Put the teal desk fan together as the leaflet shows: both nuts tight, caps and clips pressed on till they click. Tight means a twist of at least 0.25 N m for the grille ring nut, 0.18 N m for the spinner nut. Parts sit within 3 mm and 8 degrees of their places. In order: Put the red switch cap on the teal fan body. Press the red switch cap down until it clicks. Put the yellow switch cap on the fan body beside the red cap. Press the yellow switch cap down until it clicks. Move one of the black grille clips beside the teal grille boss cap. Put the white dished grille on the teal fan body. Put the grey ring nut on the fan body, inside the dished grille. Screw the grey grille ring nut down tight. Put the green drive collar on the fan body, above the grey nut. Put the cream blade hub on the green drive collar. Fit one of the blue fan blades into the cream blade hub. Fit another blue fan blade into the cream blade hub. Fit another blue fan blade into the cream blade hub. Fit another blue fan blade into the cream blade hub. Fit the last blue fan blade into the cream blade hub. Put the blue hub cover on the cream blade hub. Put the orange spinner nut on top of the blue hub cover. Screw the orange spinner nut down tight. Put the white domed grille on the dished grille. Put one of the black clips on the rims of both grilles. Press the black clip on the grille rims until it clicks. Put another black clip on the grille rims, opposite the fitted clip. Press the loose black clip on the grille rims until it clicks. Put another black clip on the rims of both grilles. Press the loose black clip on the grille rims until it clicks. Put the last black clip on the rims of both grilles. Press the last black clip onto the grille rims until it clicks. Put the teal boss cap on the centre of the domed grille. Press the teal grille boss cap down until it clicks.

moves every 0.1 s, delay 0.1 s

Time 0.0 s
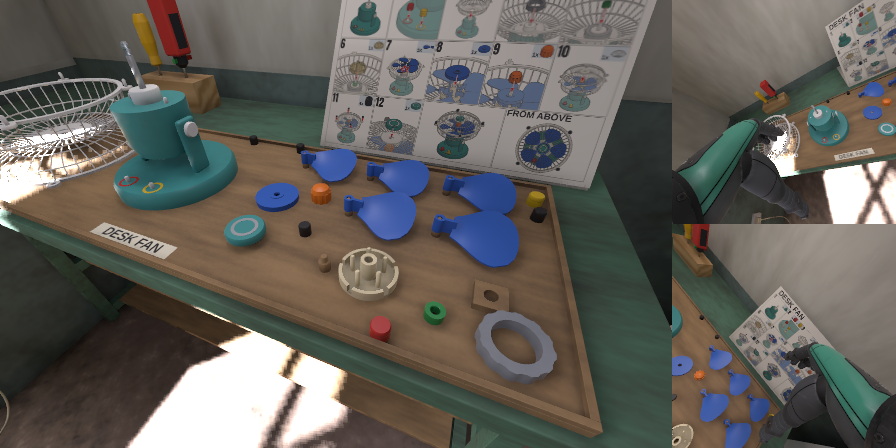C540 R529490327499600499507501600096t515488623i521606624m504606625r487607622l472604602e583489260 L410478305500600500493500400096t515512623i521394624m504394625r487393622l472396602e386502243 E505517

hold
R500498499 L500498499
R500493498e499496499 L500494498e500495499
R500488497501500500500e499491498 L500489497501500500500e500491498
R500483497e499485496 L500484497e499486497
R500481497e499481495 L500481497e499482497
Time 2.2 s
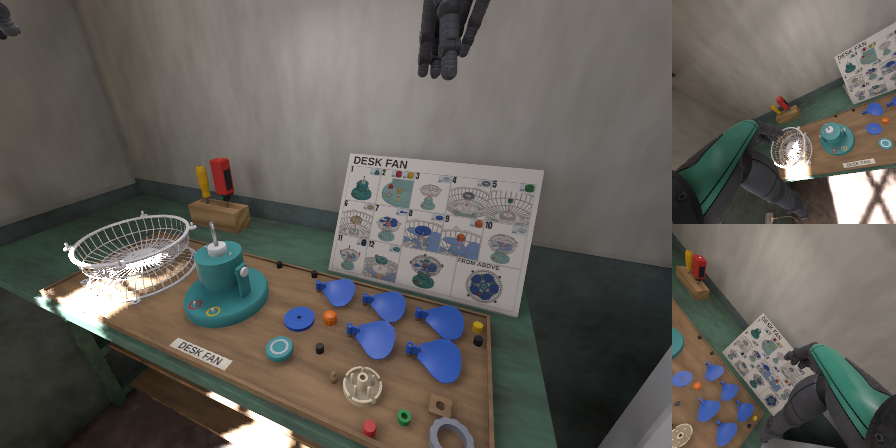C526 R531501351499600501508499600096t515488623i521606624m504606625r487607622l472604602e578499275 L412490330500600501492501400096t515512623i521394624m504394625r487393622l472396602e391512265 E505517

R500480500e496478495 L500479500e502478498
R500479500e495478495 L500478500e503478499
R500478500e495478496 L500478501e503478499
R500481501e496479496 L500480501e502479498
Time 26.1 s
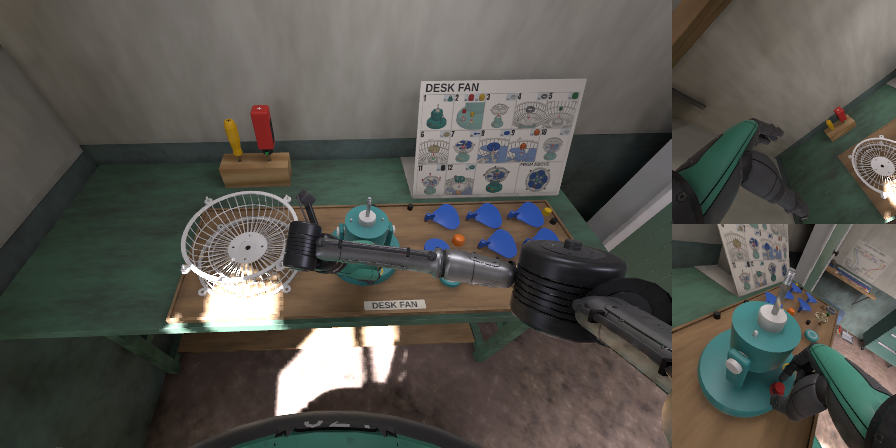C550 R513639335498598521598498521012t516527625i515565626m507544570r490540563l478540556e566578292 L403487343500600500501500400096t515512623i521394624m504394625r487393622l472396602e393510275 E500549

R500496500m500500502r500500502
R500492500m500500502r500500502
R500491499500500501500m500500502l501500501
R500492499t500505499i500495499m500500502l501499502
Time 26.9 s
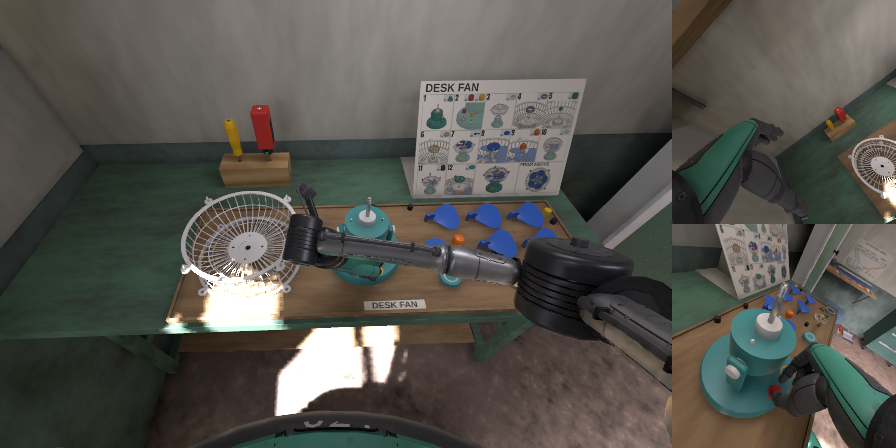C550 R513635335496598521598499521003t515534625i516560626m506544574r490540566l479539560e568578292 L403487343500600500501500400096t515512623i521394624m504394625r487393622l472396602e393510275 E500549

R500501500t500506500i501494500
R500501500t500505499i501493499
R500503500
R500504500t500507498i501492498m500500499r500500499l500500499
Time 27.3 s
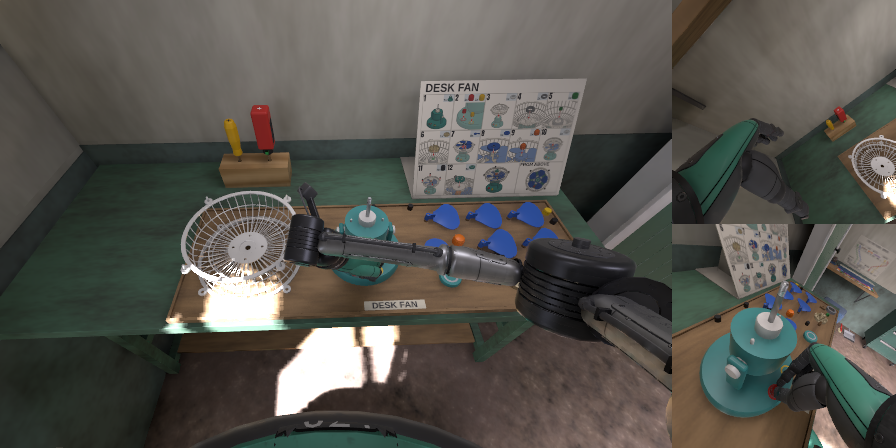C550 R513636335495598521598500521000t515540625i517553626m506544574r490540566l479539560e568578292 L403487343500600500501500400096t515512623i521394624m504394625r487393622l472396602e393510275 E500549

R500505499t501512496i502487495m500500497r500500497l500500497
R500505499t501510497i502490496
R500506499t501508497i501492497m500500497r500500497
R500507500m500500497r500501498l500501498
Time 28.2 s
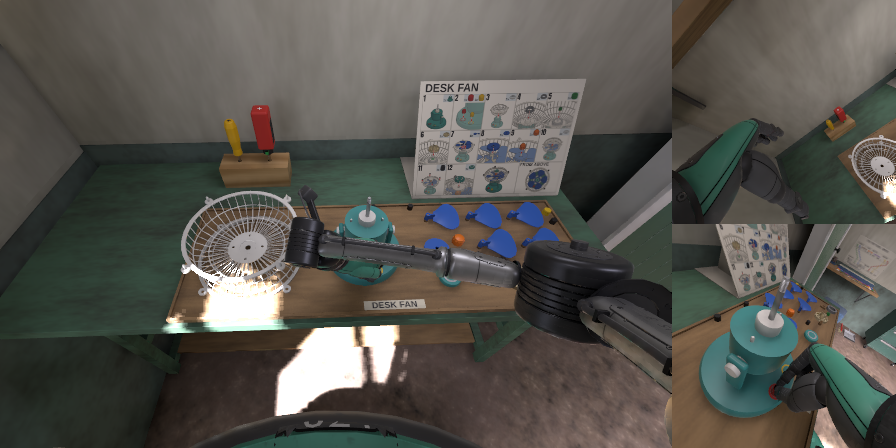C549 R513637335495597522598500521000t515540624i516552626m506544569r490541561l478540555e568578292 L403487343500600500501500400096t515512623i521394624m504394625r487393622l472396602e393510276 E500549

R501487499499499500500t501507498l500500501e504493504
R510483500499497500500t500502499i500498499m500500502r500500502e514490504
R523487500499495500500t500493500i499507500m500500504r500500502l500500502e526490500
R539493501498493499500t500487500i498514500m500500505r500499503e541489494
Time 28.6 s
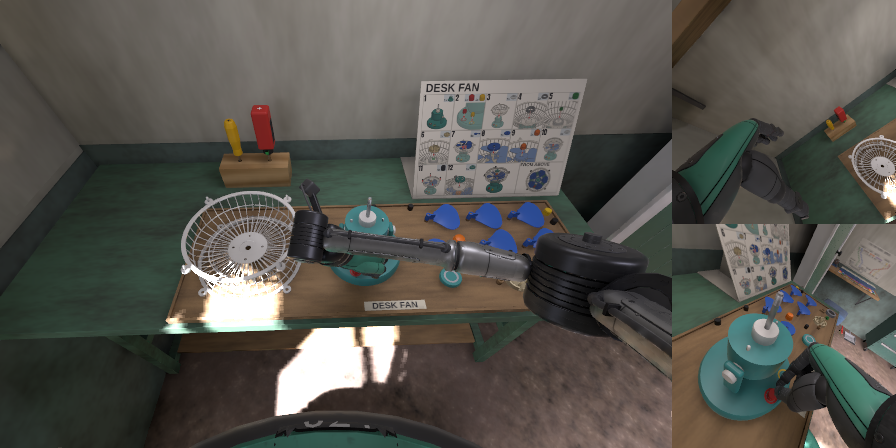C550 R517632334495598520597500525000t515540624i516553625m506544571r490541563l478540556e574575292 L403488343500600500501500400096t515512623i521394624m504394625r487393622l472396602e393510275 E500549

R551496503498490499500i498514500l500500502e551485489
R558498506497488499500i499509500r499500502e556482484
R560500508497488499500e554480480
R559501510497488499500r500500501l500499501e549478478
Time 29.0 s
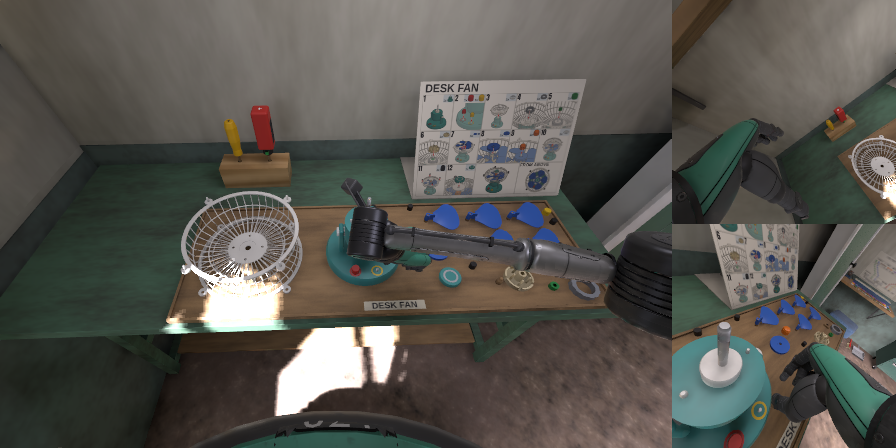C550 R539631337493599516592500540012t515528624i515566625m506544574r490540565l478540558e595569287 L403488343500600500501500400096t515512623i521394624m504394625r487393622l472396602e393510275 E500549

R558501512498488499500e544477475
R557501515498488498500l501499501e539478474
R557501517497488498500e533479475
R557502519497488498500e527481476
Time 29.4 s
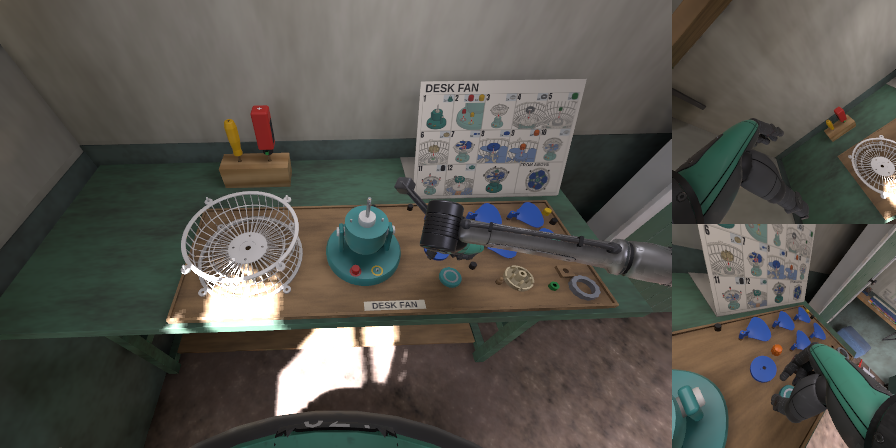C550 R562632343493599511584500555012t515527624i515566625m506544574r490540566l479539560e611560277 L403487343500600500501500400096t515512623i521394624m504394625r487393622l472396602e393510275 E500549

R556501521498489498500e522483478
R555501523499489498500e517485481
R554502525498488498500
R554502527498488498500
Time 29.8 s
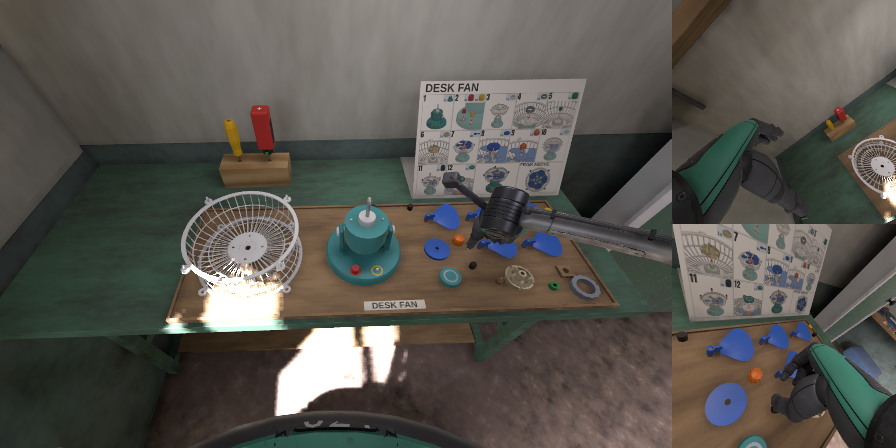C550 R585632352494600506573500568012t515527624i515566625m506544574r490540566l479539560e619554269 L403488343500600500501500400096t515512623i521394624m504394625r487393622l472396602e393510275 E500549

R553502528498488498500
R552503528499488498500
R551503529499488498500
R552503529499488498500
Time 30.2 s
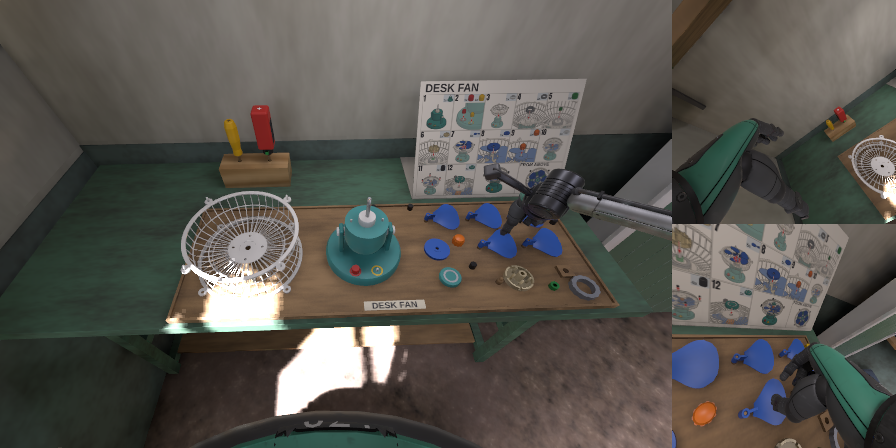C550 R606634363496600503560500580012t515527624i515566625m506544574r490540566l479539560e620552268 L403488343500600500501500400096t515512623i521394624m504394625r487393622l472396602e393510275 E500549

R551503530499489498500e492500514
R550505529499489498500e487502519
R547505527499489498500
R540505521500491498500
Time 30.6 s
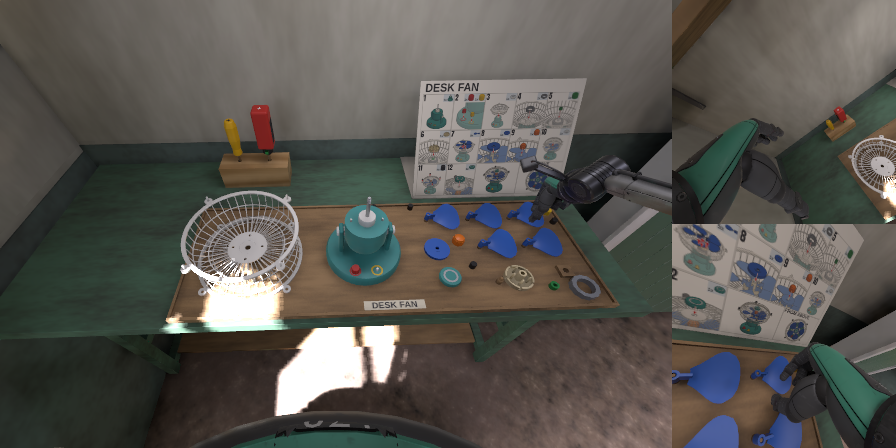C550 R627635375498600500547501588012t515527624i515566625m506544574r490540566l479539560e615553275 L403488343500600500501500400096t515512623i521394624m504394625r487393622l472396602e393510275 E500549

R530505514500493498500
R516504507
hold
hold
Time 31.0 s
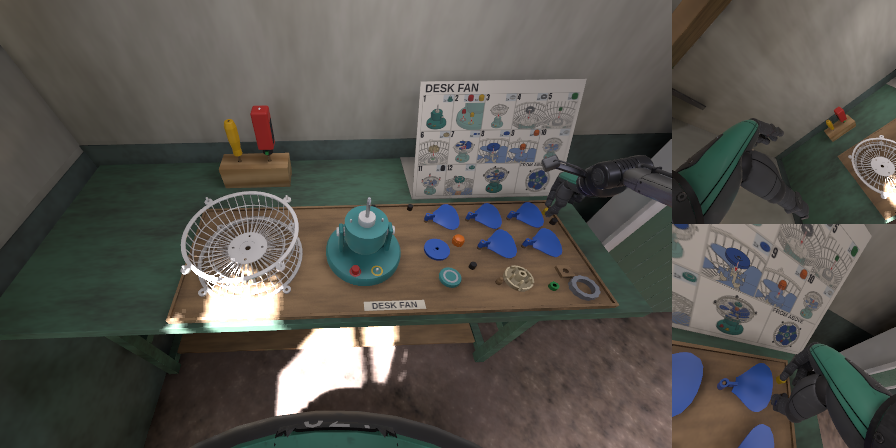C550 R635637379500600500541500591012t515527624i515566625m506544574r490540566l479539560e610556280 L403488343500600500501500400096t515512623i521394624m504394625r487393622l472396602e393510275 E500549

hold
hold
hold
B505494500
B512486500
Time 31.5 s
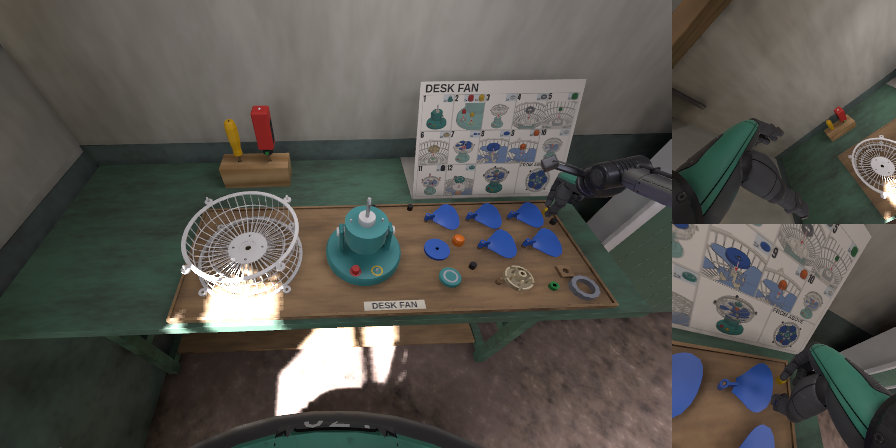C550 R635637379500600500541500591012t515527624i515566625m506544574r490540566l479539560e611556281 L403488343500600500501500400096t515512623i521394624m504394625r487393622l472396602e394510276 E500549

B516481500
B512486499
hold
hold
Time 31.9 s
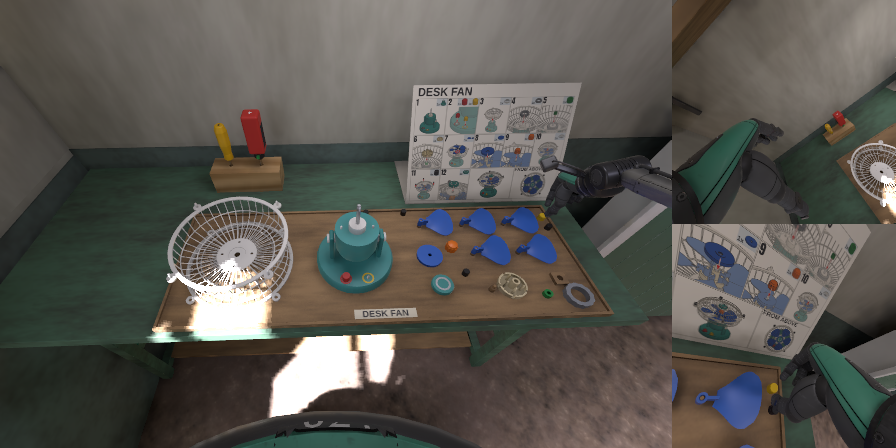C550 R634638378499600499541501591012t515527624i515566625m506544574r490540566l479539560e608556278 L403488343499600500501500400096t515512623i521394624m504394625r487393622l472396602e391510274 E500549

hold
hold
hold
hold
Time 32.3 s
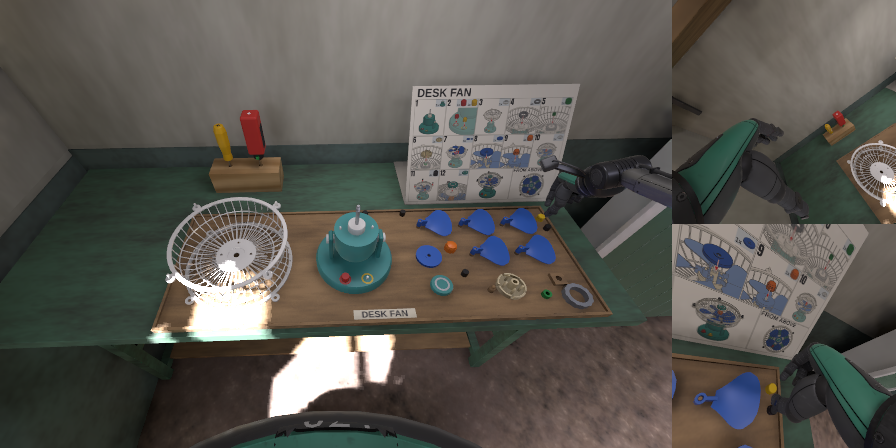C549 R636636380500600500541500591012t515527624i515566625m506544574r490540566l479539560e611556282 L403488343500600501501501400096t515512623i521394624m504394625r487393622l472396602e394511277 E500549

hold
hold
hold
hold
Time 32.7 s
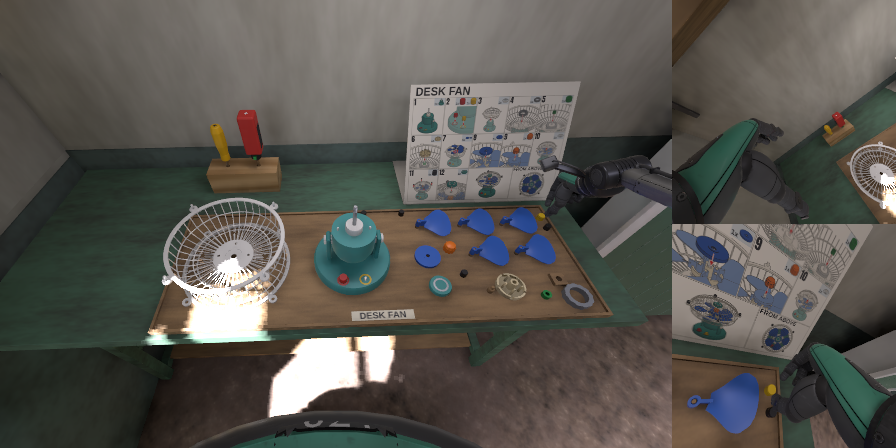C550 R635637379500600500541500591012t515527624i515566625m506544574r490540566l479539560e609556280 L403488343500600500501500400096t515512623i521394624m504394625r487393622l472396602e392510275 E500549

R499507500
R501517502
R501522502500499500500
R501519501
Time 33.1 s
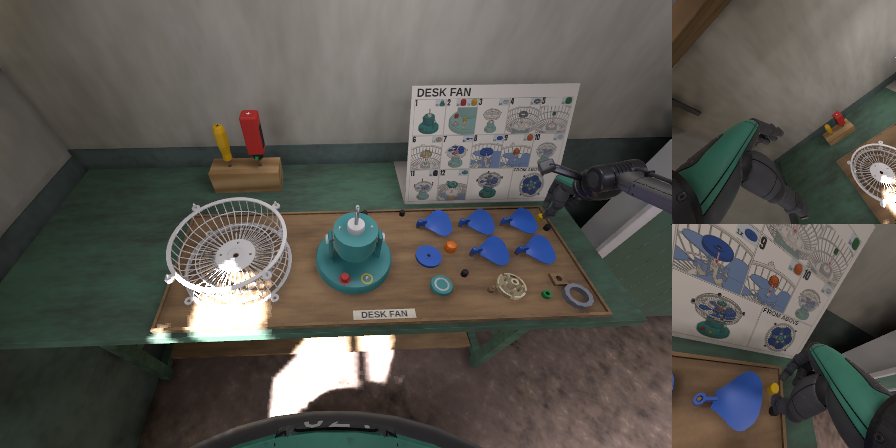C549 R635641379500600500541500591012t515527624i515566625m506544574r490540566l479539560e606559282 L403488343500600500501500400096t515512623i521394624m504394625r487393622l472396602e393511275 E500549

R500511500
hold
hold
Rt500502500i500498500
